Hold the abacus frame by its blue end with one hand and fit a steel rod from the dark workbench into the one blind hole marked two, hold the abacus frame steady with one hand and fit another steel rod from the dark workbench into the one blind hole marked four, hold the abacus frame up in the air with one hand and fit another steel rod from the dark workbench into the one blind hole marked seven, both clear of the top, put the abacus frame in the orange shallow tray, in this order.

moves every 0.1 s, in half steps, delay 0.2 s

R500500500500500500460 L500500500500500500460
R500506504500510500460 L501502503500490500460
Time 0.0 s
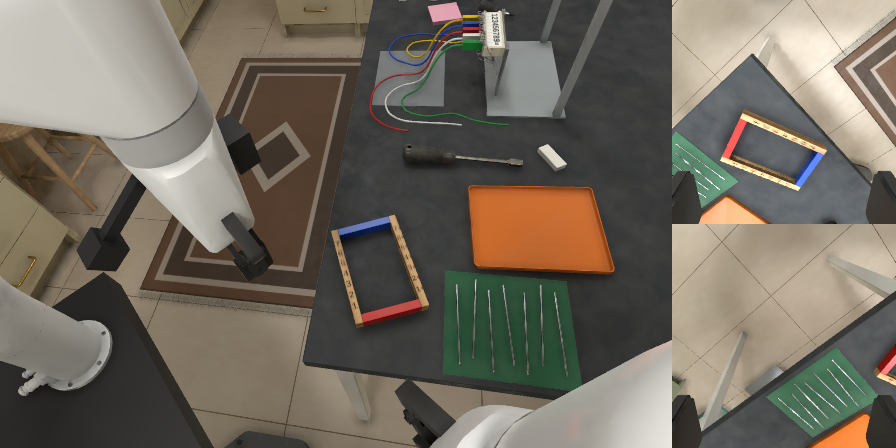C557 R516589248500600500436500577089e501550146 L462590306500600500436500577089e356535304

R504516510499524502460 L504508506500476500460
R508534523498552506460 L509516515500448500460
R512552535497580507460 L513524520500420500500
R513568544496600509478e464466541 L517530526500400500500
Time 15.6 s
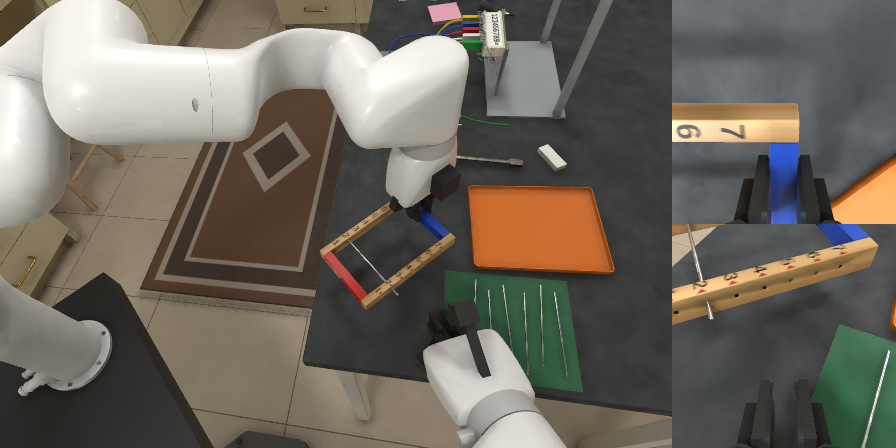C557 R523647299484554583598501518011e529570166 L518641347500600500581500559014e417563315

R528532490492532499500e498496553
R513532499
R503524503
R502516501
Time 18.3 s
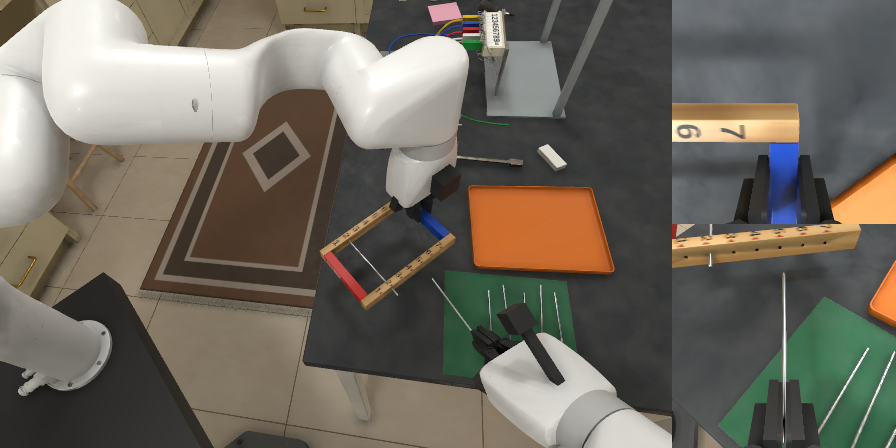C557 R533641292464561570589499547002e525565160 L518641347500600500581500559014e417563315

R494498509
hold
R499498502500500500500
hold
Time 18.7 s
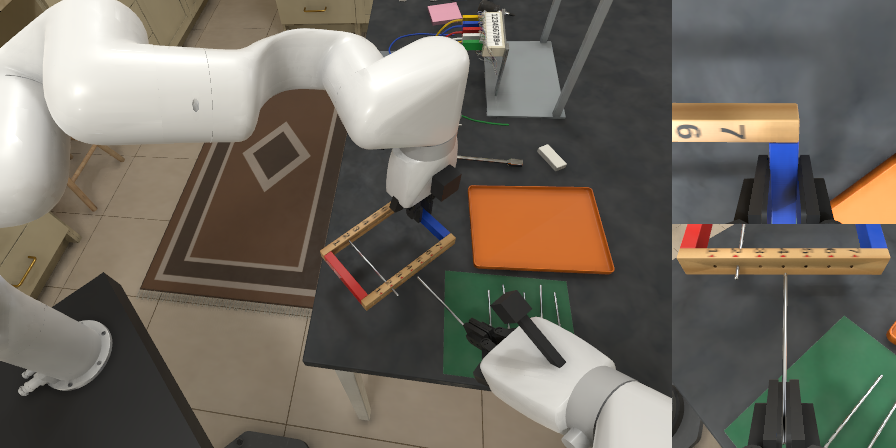C557 R531639294454561564581499559002e526566163 L518641347500600500581500559014e417563315

hold
hold
R500502500
R497504501
R495506502
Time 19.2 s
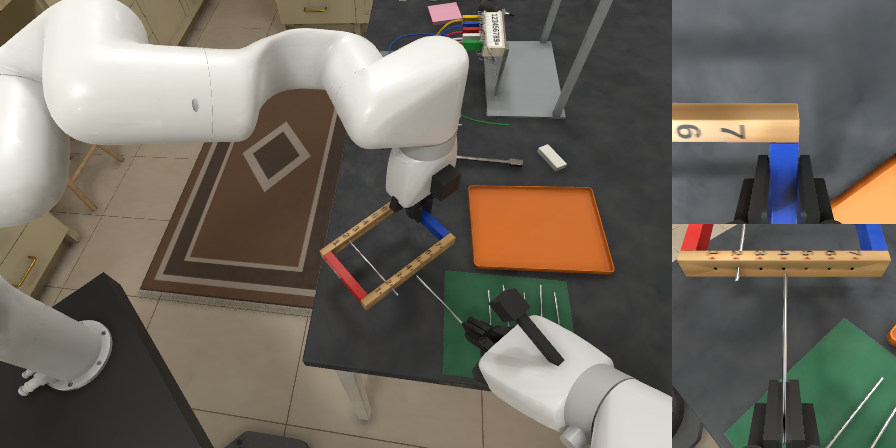C557 R531639294454562564581499559002e526566163 L518641347500600500581500559014e417563315

R492504503
R493502508
R490500515
R480500529
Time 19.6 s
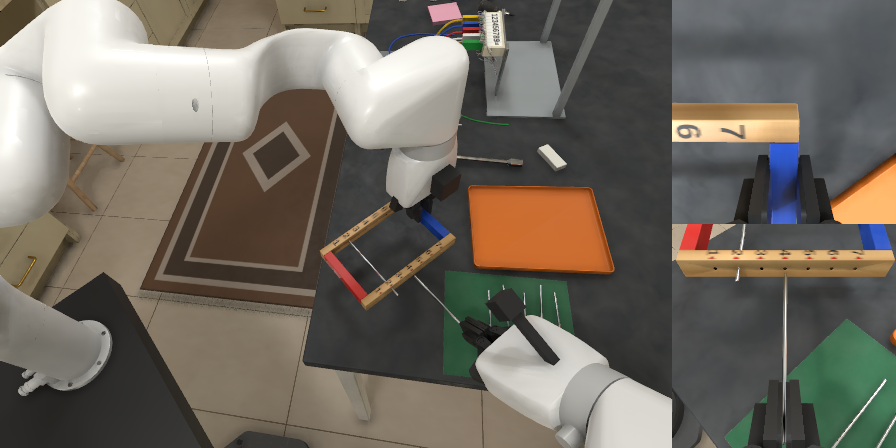C557 R530640295454561564581499559002e526566163 L518641347500600500581500559014e417563315

R474500539
R463500550501500498500
R465500550
R466500547
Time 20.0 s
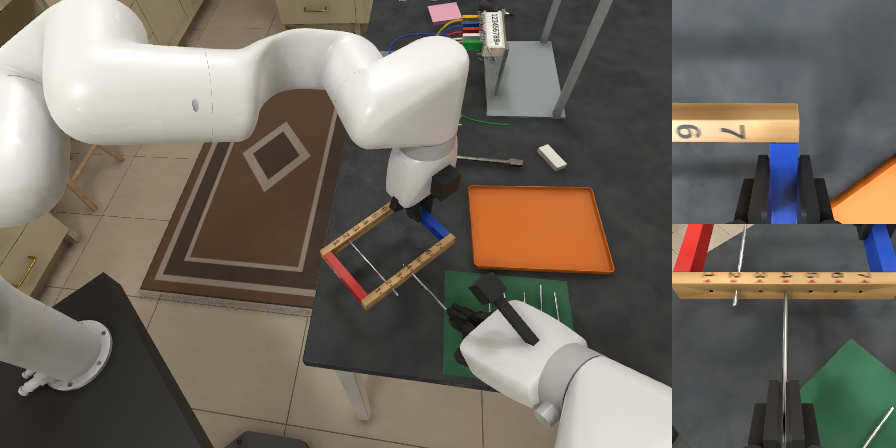C557 R525640301453561564580500560002e527567167 L518641347500600500581500559014e417563315

R474500537
R485500520
R494500509
R500500500
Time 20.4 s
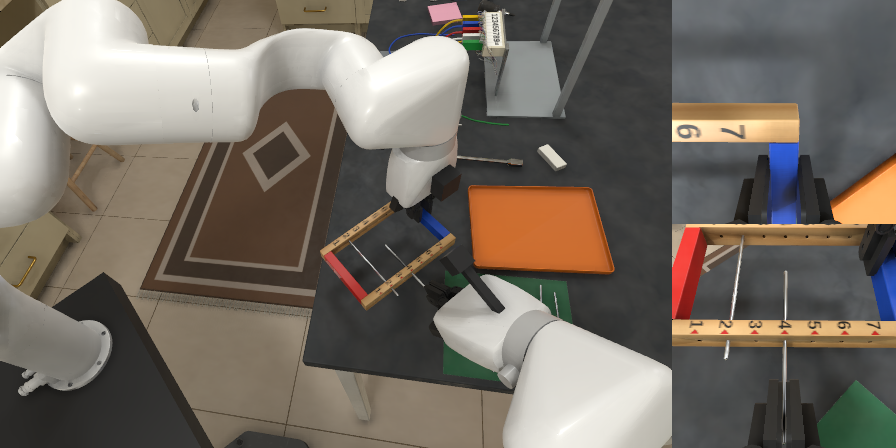C557 R519640310454562564580499559002e528567175 L518641347500600500581500559014e417563315

hold
hold
R500500500500500500510
R500500500500500500504
R504506495505500504500
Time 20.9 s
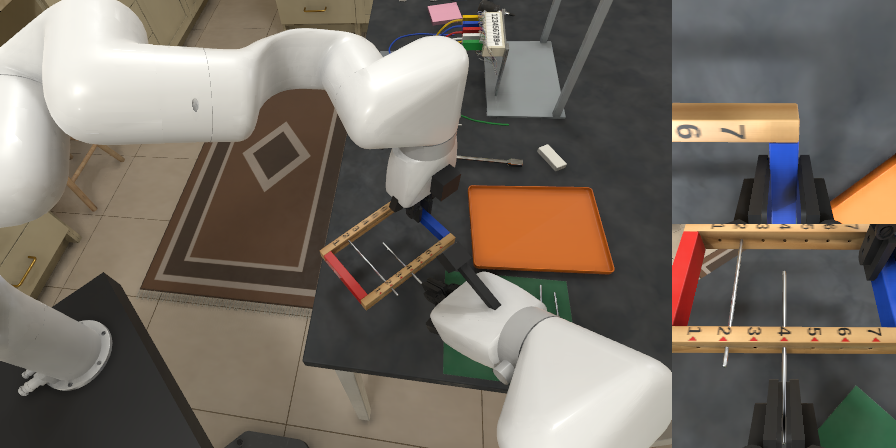C557 R519640310454562564581499559002e528567176 L518641347500600500581500559014e417563315

R510516487515500510500
R517528479521502517500
R517530479525502519500
R508520486520500515500
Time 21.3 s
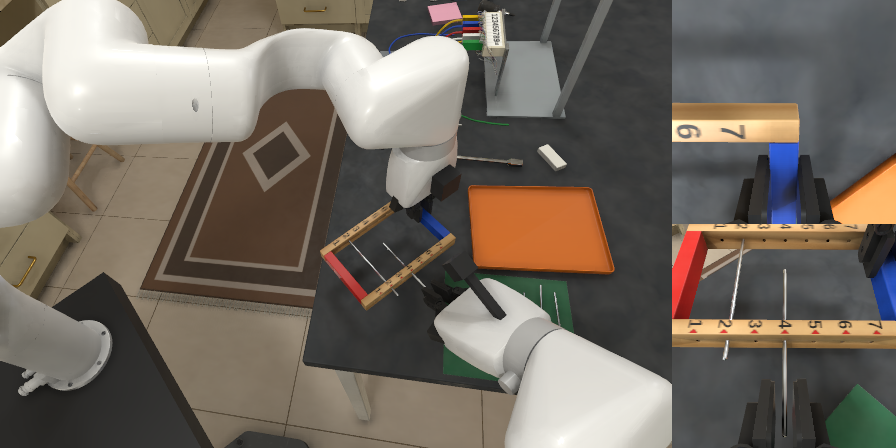C557 R520642308452556568581499559010e530571174 L518641347500600500581500559014e417563315

R504512491
R503500499
hold
hold
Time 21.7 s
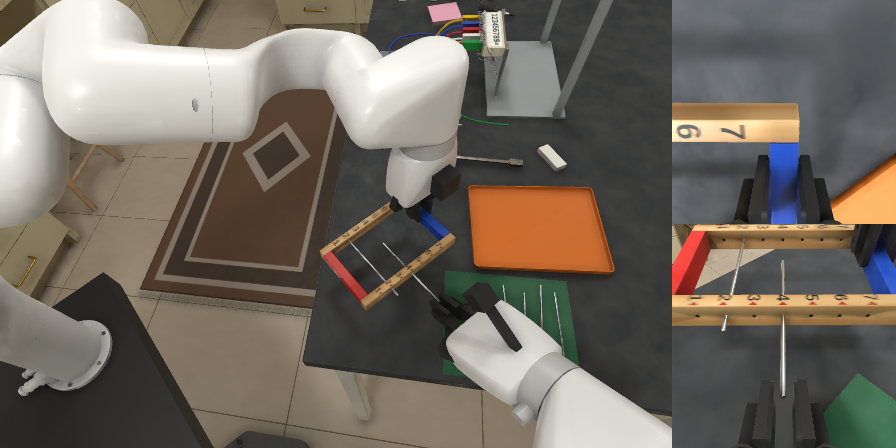C557 R522645306448544573581499558010e536584166 L518641347500600500581500559014e417563315

hold
hold
R500500500500500500490
hold
hold
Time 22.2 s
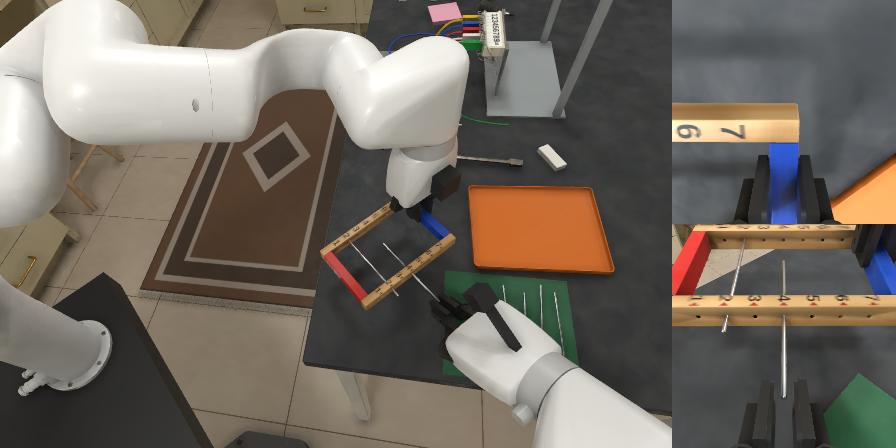C557 R522645306448544573581499558010e536584166 L518641347500600500581500559014e417563315

hold
R499500504
R494500510
R486500518
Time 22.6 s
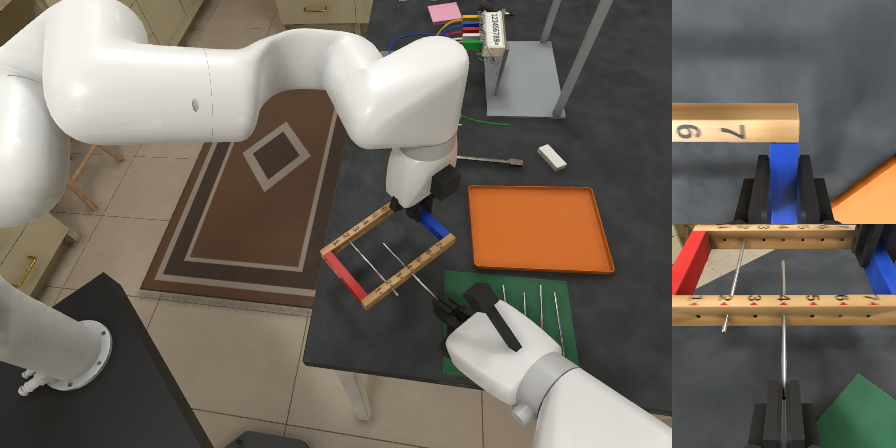C557 R522645306448544573581499558002e536584166 L518641347500600500581500559014e417563315

R481500527
R480500529
R482500523
R490500513
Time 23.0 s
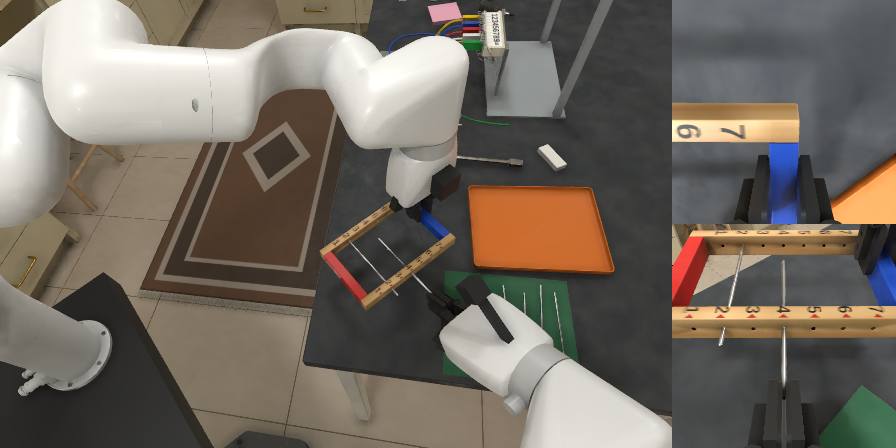C557 R521645308448544573581499559002e536585169 L518641347500600500581500559014e417563315

hold
hold
hold
R497500501
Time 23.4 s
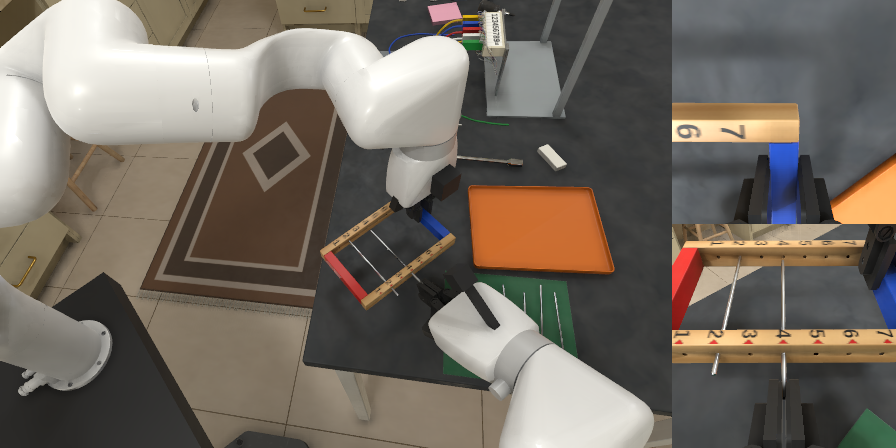C557 R517645312448544573581499558002e537585172 L518641347500600500581500559014e417563315

R497500503
R494500504
R495500507
R492500510
R490500513
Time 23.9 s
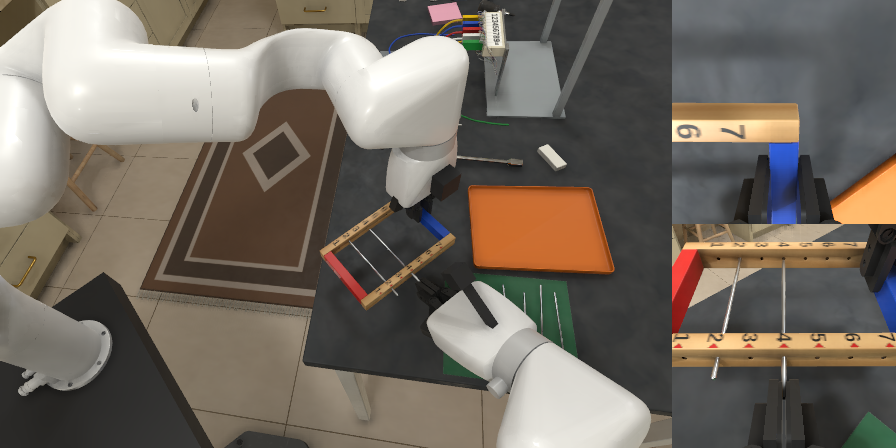C557 R517645313448544573581499558002e537585173 L518641347500600500581500559014e417563315

R490500513
R490500513
R490500513
R488498513
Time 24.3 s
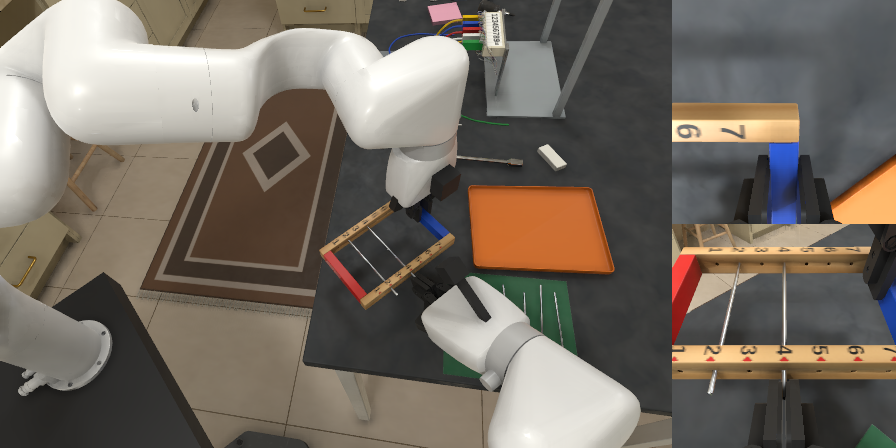C557 R516645315448544573581499558002e537585175 L517641347500600501581500558014e417563315

R490498509
hold
R496498500
R500498496
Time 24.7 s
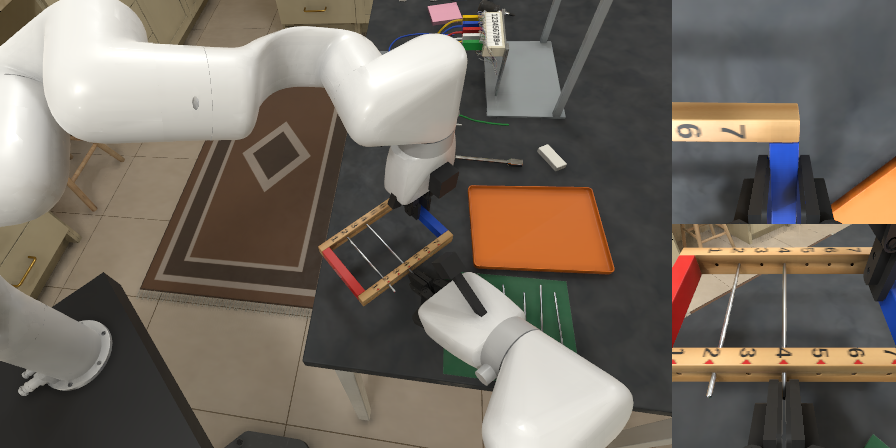C557 R515645316448544573581499558002e537585176 L517641349499600501581500558014e417563315

R504498491
R506500490
hold
R503500497
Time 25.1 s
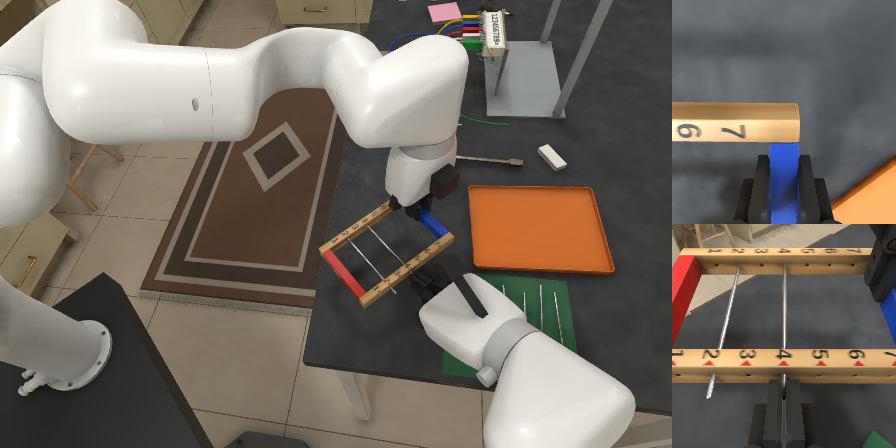C557 R515645316448544573581499558002e537585176 L517641348500600501581500558014e417563315

hold
hold
hold
R503500499500500500510
R501500498500500500505
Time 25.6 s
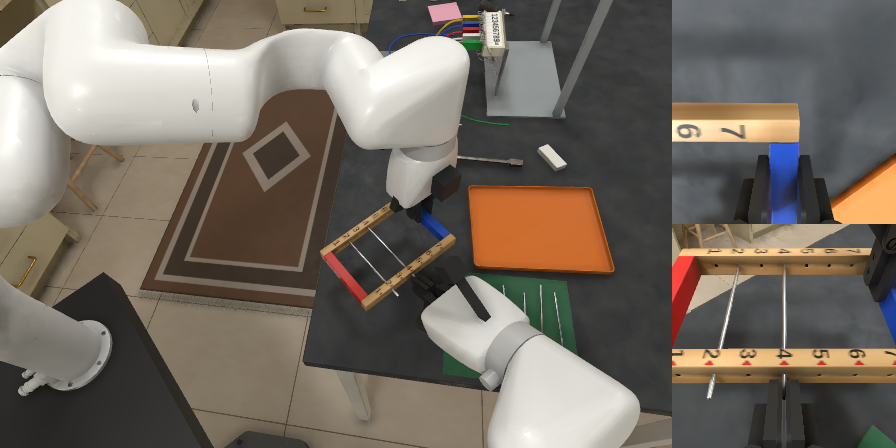C557 R515645315448544573581499559002e537585175 L518641347500600500581500559014e417563315

hold
hold
R501500498
R507500492500502500500
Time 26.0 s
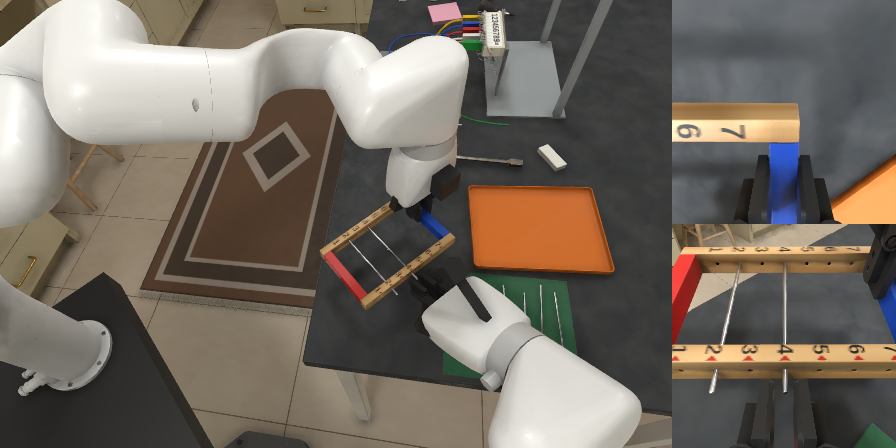C557 R516645315448544573581499558011e537585175 L518641347500600500581500559014e417563315

R518500481500504500500e496490483
R538502464496518499500
R560506449491534494500
R579508437485550494500
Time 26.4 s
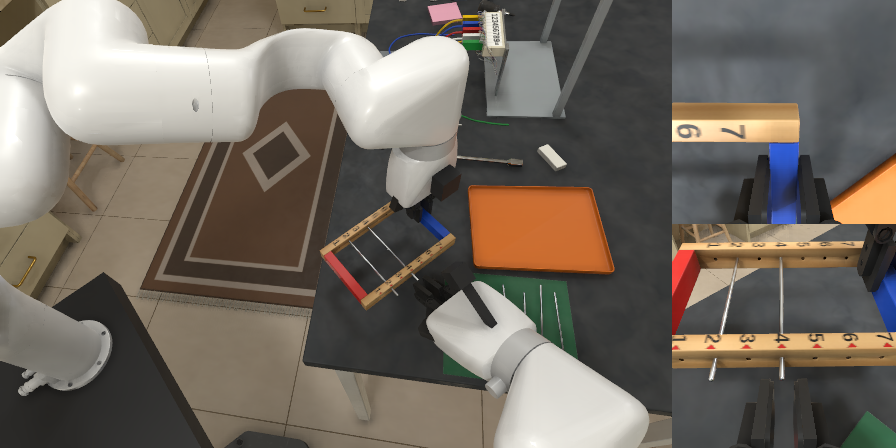C557 R518645312450544574582499557011e536584173 L518641347500600500581500559014e417563315

R589510435483562493500
R594512432481568494500
R587516434481566499500
R572520449486554498500
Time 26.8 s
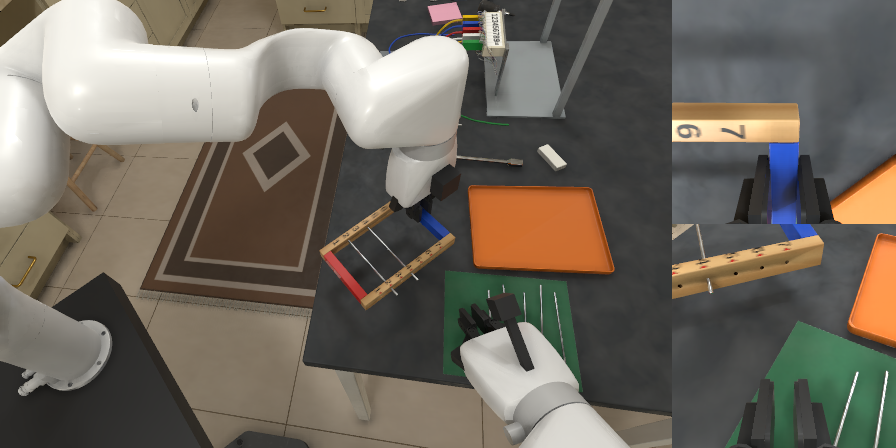C557 R534647300480553582597500524011e531574164 L518641347500600500581500559014e417563315

R545532469489536500500
R522532489
R512528498
R502522501498502499500
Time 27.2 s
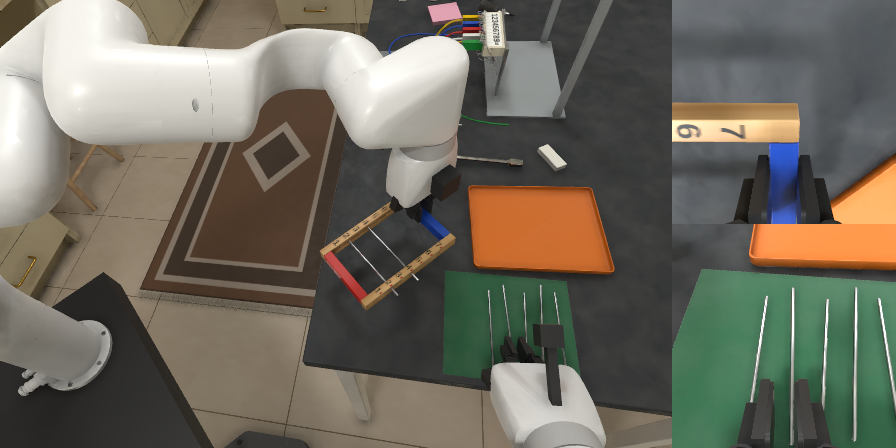C557 R546651291505560579600500494011e526566166 L518641347500600500581500559014e417563315

R497512503
hold
hold
hold
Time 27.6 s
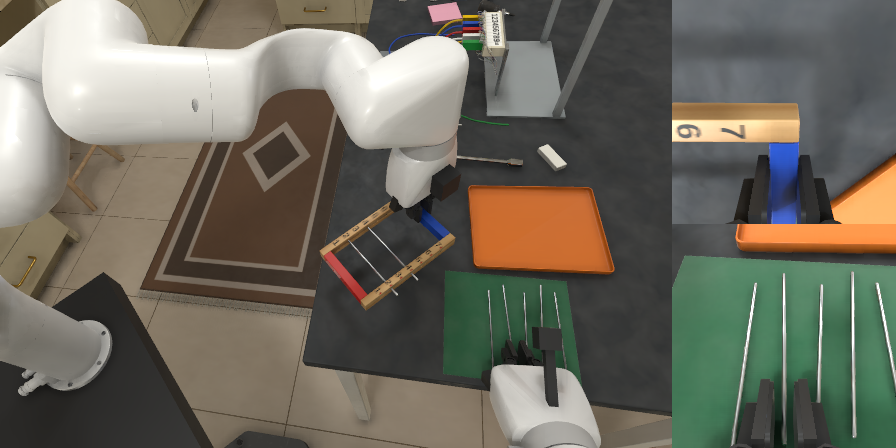C557 R547655291507561579600500491011e528567168 L518641347500600500581500559014e417563315

R500502500500500500494
R500502500500500500494
R503502499500500500492
R503502499
hold
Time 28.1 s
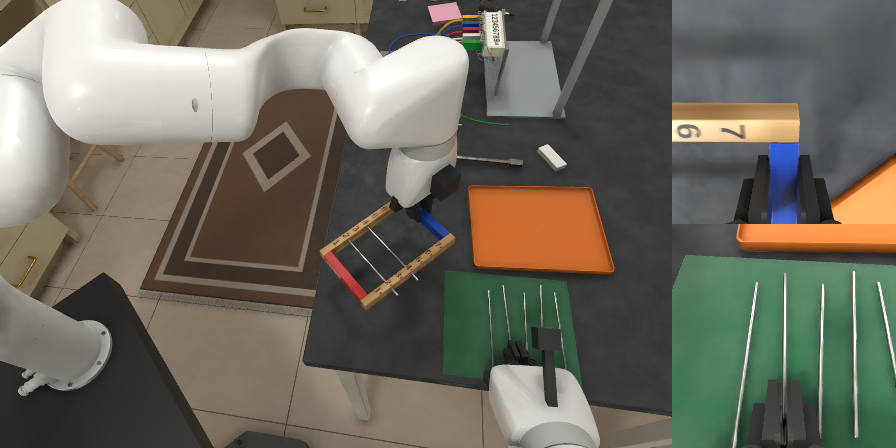C557 R547655291507561579600500491002e528568168 L518641347500600500581500559014e417563315

hold
R502498501
R502490501500498500500
R500476506500486500500
R496460516500468500500
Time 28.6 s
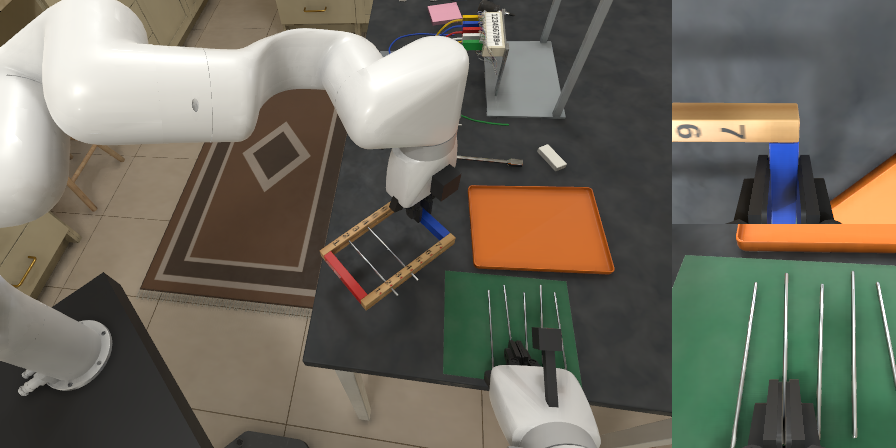C557 R547655291507561579600500491002e528568168 L518641347500600500581500559014e417563315

R497452525500448500500
R494446530500430500500
R494448532500424500500e511514509
R489452532502428501500e520522530
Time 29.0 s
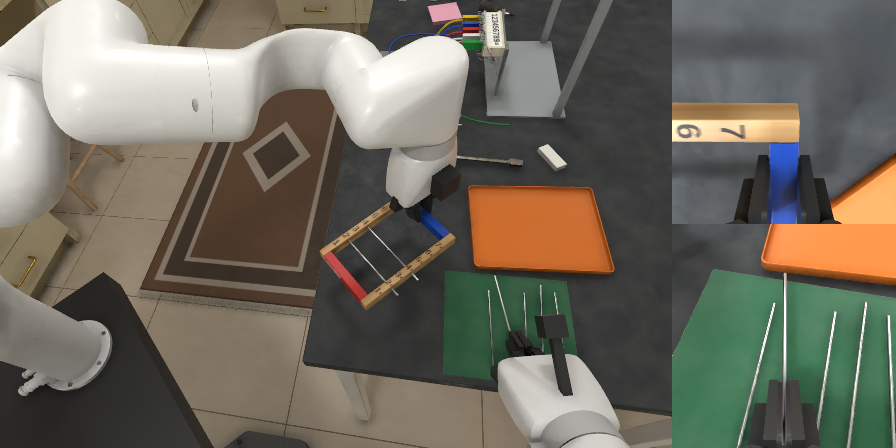C557 R546649294493562578600499510002e525565165 L518641347500600500581500559014e417563315

R483466532502444501500e521524539
R485480526500468500500e514518534
R485492520500486500500
R490496513500496500500
